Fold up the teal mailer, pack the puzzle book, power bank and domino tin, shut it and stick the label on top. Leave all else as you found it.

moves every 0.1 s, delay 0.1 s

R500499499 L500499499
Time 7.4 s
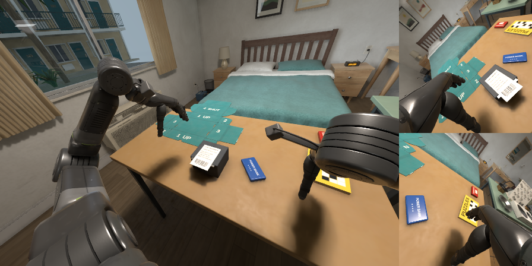C536 R561583303500600500568500573096t515488623i521606624m504606625r487607622l472604602e602542230 L468561351500600500432500427096t515512623i521394624m504394625r487393622l472396602e397565317 E543528

E490506
E465521
L500498498 E431541
E399560
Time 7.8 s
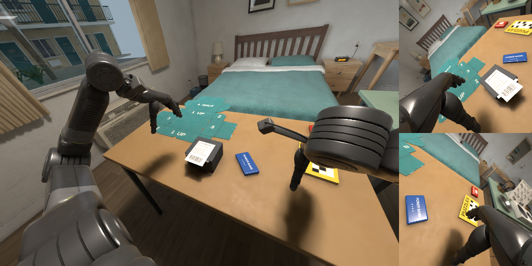C539 R555582308500600500563500578096t515488623i521606624m504606625r487607622l472604602e601540239 L459560349500600500437500422096t515512623i521394624m504394625r487393622l472396602e391564310 E539531

E380572
E378574
E395564
E427544
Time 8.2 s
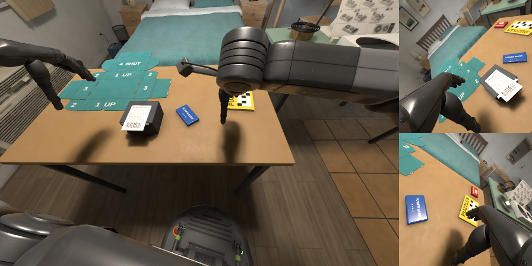C558 R511576329500600500520500598096t515488623i521606624m504606625r487607622l472604602e585534289 L408553320500600500480500402096t515512623i521394624m504394625r487393622l472396602e365558254 E511547

hold
hold
hold
hold
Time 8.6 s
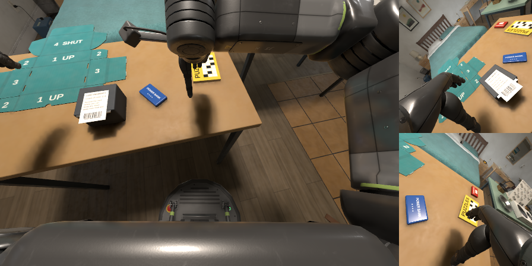C565 R493574331500600500501500600096t515488623i521606624m504606625r487607622l472604602e572532306 L393551304500600500499500400096t515512623i521394624m504394625r487393622l472396602e362556231 E500554

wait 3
R501496499 L501497499
R501490498e500489497 L501491498e500495500
R501483498501500500500e500479493 L501484497501500500500e501487498
R501477498e500472490 L501477497e501479495
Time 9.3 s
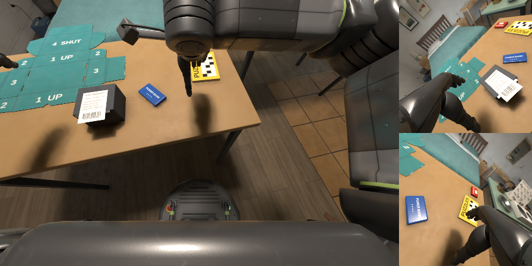C565 R493573331500600500501500600096t515488623i521606624m504606625r487607622l472604602e572531306 L392551304500600500499500400096t515512623i521394624m504394625r487393622l472396602e362555231 E500554

R501475497e500470489 L502474497e500473494
R502472498e500468490 L501470499e499467494
R501474500e500473491 L501473500e499470495
R501478500e499476492 L501478500e500475495
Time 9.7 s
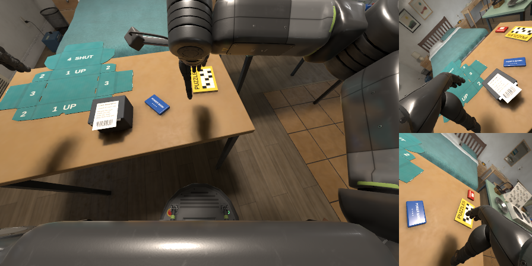C562 R493574337500600501501499600096t515488623i521606624m504606625r487607622l472604602e572530308 L393551310500600501499501400096t515512623i521394624m504394625r487393622l472396602e362555236 E500554

R501477500e499474492 L501477500e500474493
R501477499e499473492 L501476500e500472493
R501476499e499473493 L501476499e500472494
R501477500e499475493 L501476500e500473494
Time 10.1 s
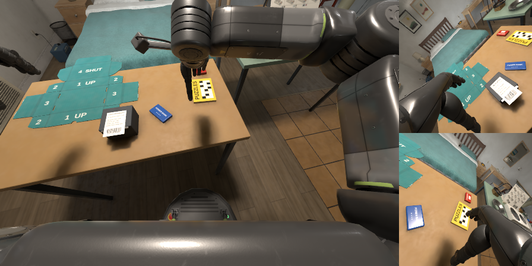C559 R493575343500600500501500600096t515488623i521606624m504606625r487607622l472604602e572530310 L393553316500600500499500400096t515512623i521394624m504394625r487393622l472396602e362554239 E500554

R501478500e499476494 L501478500e500474494
R501479500e499476494 L502478500e500474494
R501477500e498475494 L502477500e500472494
R501476500e498474495 L501475500e500470495
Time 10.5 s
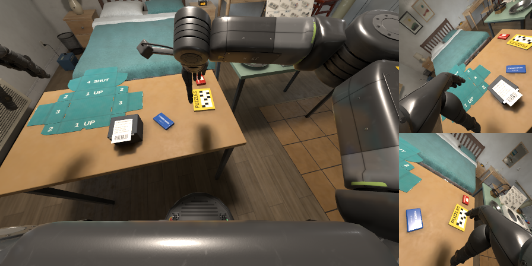C557 R493577348500600500501500600096t515488623i521606624m504606625r487607622l472604602e572530312 L393555320500600500499500400096t515512623i521394624m504394625r487393622l472396602e362553241 E500554

R501477499e498474495 L501476500e500472495
R501481499e498477497 L501480500e500477497
R501485500e499481497 L501485500e501486500
R501491501e499487499 L501491500e500493501
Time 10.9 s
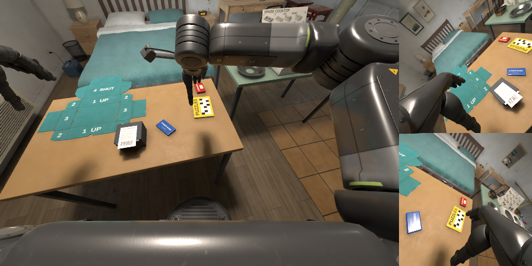C555 R493578351500600500501500600096t515488623i521606624m504606625r487607622l472604602e572530313 L393556324500600500499500400096t515512623i521394624m504394625r487393622l472396602e362550242 E500554

R501498500499500500500 Le501500502
Re499500500 Le501501502
hold
L502498500499500500500
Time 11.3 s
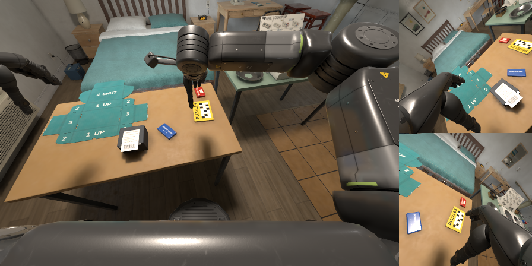C555 R493581353500600499501501600096t515488623i521606624m504606625r487607622l472604602e572531314 L393559325500600500499500400096t515512623i521394624m504394625r487393622l472396602e362554243 E500554

hold
L501498499
Li498500500m500512501r500507501l500501500
Li496500500m500543488r500533498l502518507
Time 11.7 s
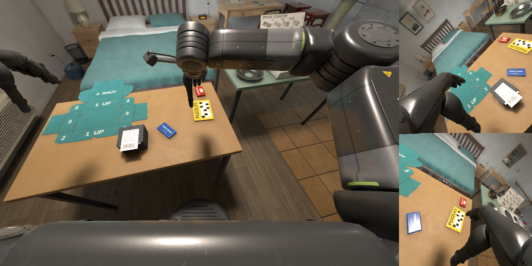C555 R493580352500600500501500600096t515488623i521606624m504606625r487607622l472604602e572531314 L393558325500600499499499400096t515512623i521394624m504394625r487393622l472396602e362551243 E500554

Li495500500m501559464r502562474l505549500
Lm502545454r502556453l507563475
Li498500500m502521464r503532451l505545455
Lm501505484l503517458
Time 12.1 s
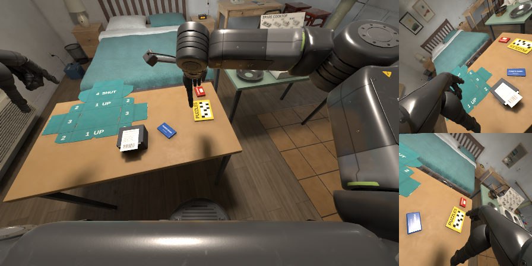C555 R493580352500600500501500600096t515488623i521606624m504606625r487607622l472604602e572531314 L393558325500600499499499400074t515512623i516395624m505452594r489453599l476444603e362551243 E500554

Lm501502493r500501490l500501479
Lm500500496l501500496
Rm500499500 Lm500500497r500500498l501500498
Ri498500500m500488501r500494501l500499500
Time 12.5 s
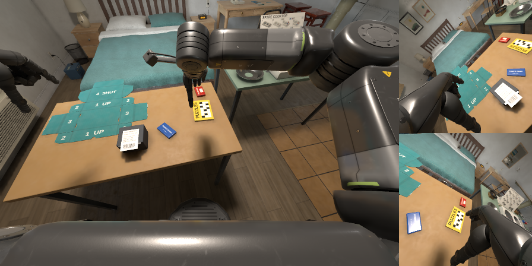C555 R493580352500600500501500600096t515488623i521606624m504606625r487607622l472604602e572531314 L393558325500600500499500400072t515512623i516395624m506456576r490460570l478462562e362551243 E500554

Ri496500500m500457488r500467498l502482507 Lr500500498
Ri495500500m502442464r502438474l505451500 Lr500500498l500500499
Rm502455454r502444453l507437475
Ri498500500m502479464r503468451l505455455
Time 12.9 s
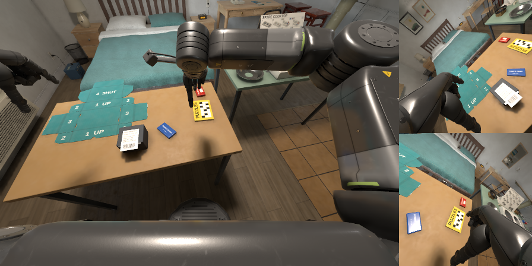C555 R493580352500600500501500600082t515488623i518606624m504564613r487572618l474584609e572531314 L393558325500600499499499400072t515512623i516395624m506456575r490460568l479461560e362551243 E500554

Rm501495484r502492471l503483458 Lr500499499
Rm500498493r500499490l500499479
Rm500500496l501500496
Rm500500497r500501496l501500497 L502499500
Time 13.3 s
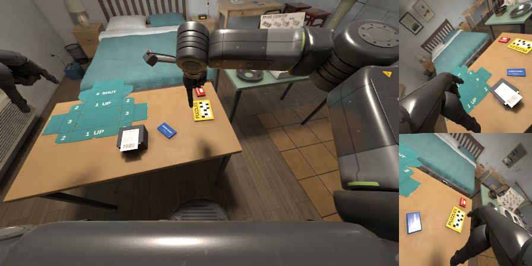C555 R493580352500600500501500600072t515488623i516605624m506544577r490539570l478539562e572531314 L393558325500600499499499400072t515512623i516395624m506456575r490460566l479461560e362551243 E500554

Rr500500498l501500498 L503503501e500509503
Rr500500498 L506510503500502500500e501515506
Rr500500499l500500499 L510519507499504499500e502519509
L515527510498505498500e503522511
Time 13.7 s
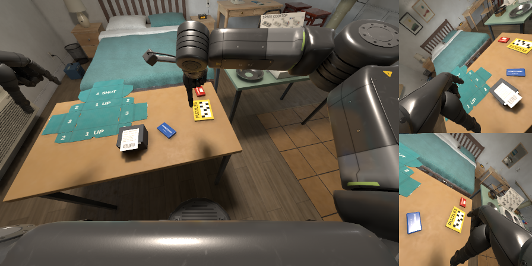C555 R493580352500600500501500600072t515488623i516605624m506544575r490540567l479539560e572531314 L394560326501600500498500400072t515512623i516395624m506456575r490460566l479461560e362554244 E500554

L523533513498506498500e505527516
L531537515499509498500e507529518
L540538516499511499500e510530523
L548538515499513499500e512530526
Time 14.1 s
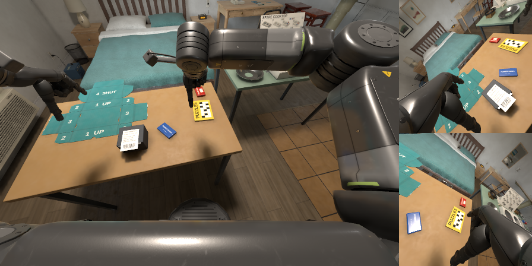C555 R493580352500600500501500600072t515488623i516605624m506544575r490540567l479539559e572531314 L402574331503600497488497401072t515512623i516395624m506456575r490460566l479461560e365564250 E500554

L556535514500515499500e515527529
L559531511501517500500e516524529
L560526507502517501500e517520528
L559522503503516501500e517516527
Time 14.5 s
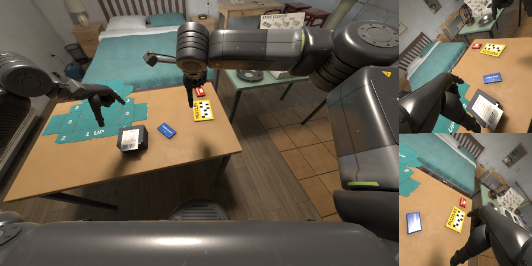C555 R493580352500600500501500600072t515488623i516605624m506544575r490540567l479539559e572531314 L424589337503600495467496406072t515512623i516395624m506456575r490460566l479461560e371576262 E500554

L553515500503515501500e516512524
L545511498503513501500e514509520
L535507497503510500500e511506515
L524505497502507500500e508504510
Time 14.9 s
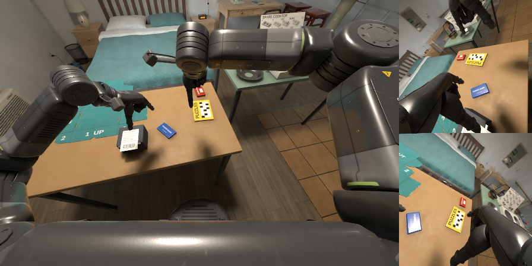C555 R493580352500600500501500600072t515488623i516605624m506544575r490540567l479539559e571531314 L446597337500600498448499415072t515512623i516395624m506456575r490460566l479461560e378581273 E500554

R501499499 L511501498e504501505
L504499499
hold
hold
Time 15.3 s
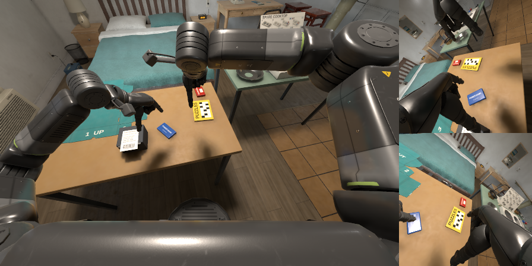C555 R493580352500600500501500600072t515488623i516605624m506544575r490540567l479539559e571531314 L452599337500600500442500418072t515512623i516395624m506456575r490460566l479461560e380582276 E500554

hold
hold
hold
L501497498
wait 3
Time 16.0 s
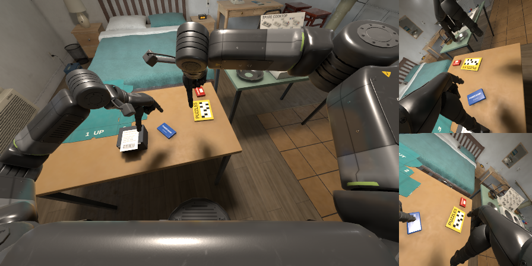C555 R493580352500600500501500600072t515488623i516605624m506544575r490540567l479539559e571531314 L452598337500600500442500418072t515512623i516395624m506456575r490460566l479461560e380582276 E500554

R501499499500500501500
R500500497499500502500
R497503494497501504500
R494506490494501507500e503503500
R491508486490502510500e504504500
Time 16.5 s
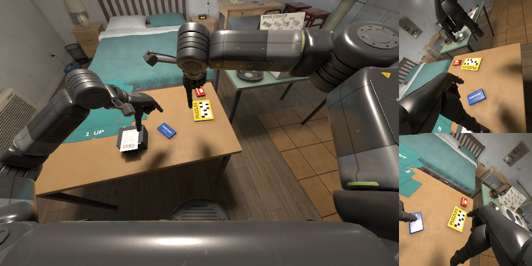C555 R492581351498600498501502600072t515488623i516605624m506544575r490540567l479539559e572532314 L452598337500600500442500418072t515512623i516395624m506456575r490460566l479461560e380582276 E500554

R488508482487503513500e506507500
R485508478485504516500e506512501
R483507474482505519500e507515501
R480503471479506521500e509513501
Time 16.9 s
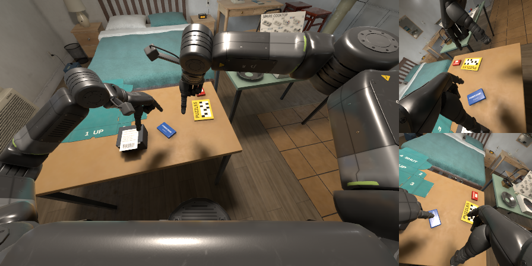C555 R486584344479596481503520598072t515488623i516605624m506544575r490540567l479539559e574534314 L452597337500600500442500418072t515512623i516395624m506456575r490460566l479461560e380582276 E500554

R478501469475508523500e509516500
R477494468472510525500e511517499
R477488468468512526500e513518498
R478480471465515527500e514519497
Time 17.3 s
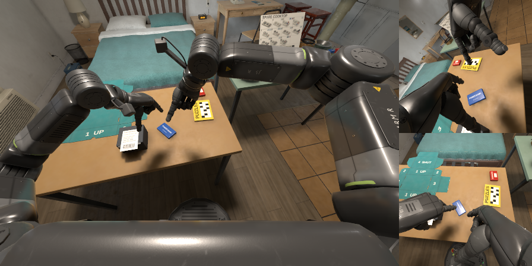C555 R475585330447572456502553585072t515488623i516605624m506544575r490540567l479539559e578541314 L452598337500600500442500418072t515512623i516395624m506456575r490460566l479461560e380582276 E500554

R480473475462517527500e513522497
R484465482458519527500e516524495
R488459490454520527500e516524494
R494455501451522527500e517525492
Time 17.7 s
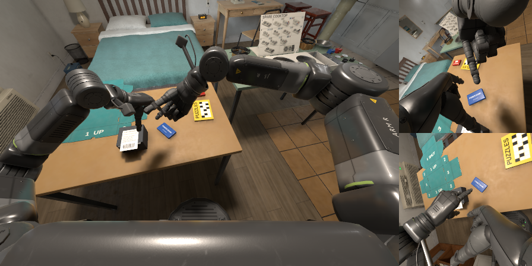C555 R465572320416517448490588546072t515488623i516605624m506544575r490540567l479539559e584550312 L452598337500600500442500418072t515512623i516395624m506456575r490460566l479461560e380582276 E500554

R501455513448522526500e517526491
R510452525446523527500e516525490
R519453537445524528500e518526488
R529459547443525529500e518526486
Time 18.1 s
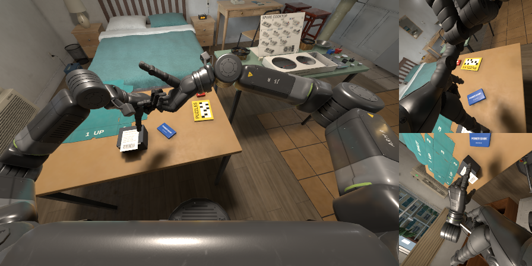C555 R464551327411457489458590485072t515488623i516605624m506544575r490540567l479539559e590559309 L452598337500600500442500418072t515512623i516395624m506456575r490460566l479461560e380582276 E500554

R538471553443524528500e517525485
R547487557441523527500e518524483
R552504556440522526500
R555520551440522526500
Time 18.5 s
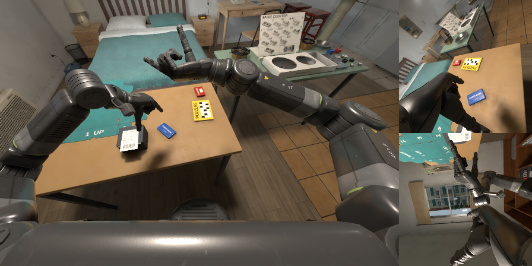C555 R479538351441447561419535452072t515488623i516605624m506544575r490540567l479539559e598568303 L452598337500600500442500418072t515512623i516395624m506456575r490460566l479461560e380582276 E500554

R555535542441521524500e516522481
R553546530443519522500
R550554517445518520500
R546558505446518519500e514515480
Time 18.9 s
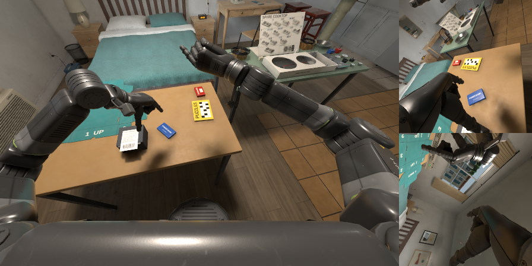C555 R503554371476505597407469478072t515488623i516605624m506544575r490540567l479539559e605576295 L452598337500600500442500418072t515512623i516395624m506456575r490460566l479461560e380582276 E500554

R541560493448518517500e512515480
R537556482451517514500e511512481
R535546475457516510500e512507483
R532534472464514506500e511505485
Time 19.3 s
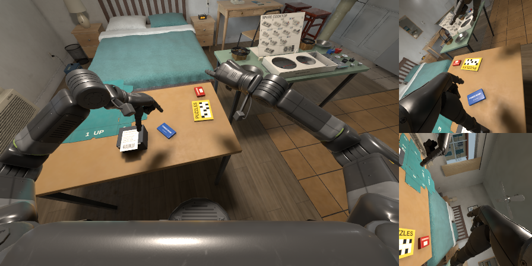C555 R521581369489568572420450534072t515488623i516605624m506544575r490540567l479539559e610581287 L452598337500600500442500418072t515512623i516395624m506456575r490460566l479461560e380582276 E500554

R530522472471512502500e509503488
R528514471475511500500e508501489
R525511471478510499500e507500490
R521508473481508499500e506500492
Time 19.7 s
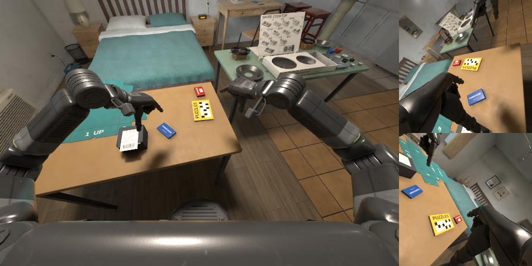C555 R534594355494593536433469567072t515488623i516605624m506544575r490540567l479539559e615583280 L452598337500600500442500418072t515512623i516395624m506456575r490460566l479461560e380582276 E500554

R519507475484506498500e505500493
R516505477486505498500e505500494
R514503479488504498500e504499495
R512502482490503498500e503500496
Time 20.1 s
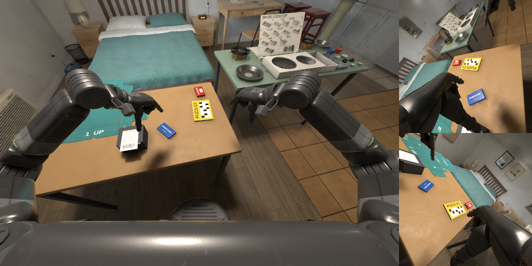C555 R543597344498599513440488579072t515488623i516605624m506544575r490540567l479539559e617583277 L452598337500600500442500418072t515512623i516395624m506456575r490460566l479461560e380582276 E500554

R509501486492503498500e502500497
R506501490495502499500e500500498
R503500494
R501499498499500500500
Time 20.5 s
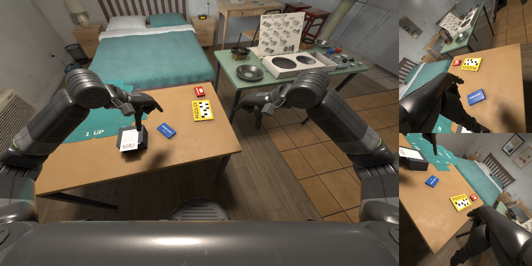C555 R547598337500600501443499582072t515488623i516605624m506544575r490540567l479539559e618583275 L452598337500600500442500418072t515512623i516395624m506456575r490460566l479461560e380582276 E500554

hold
hold
hold
hold
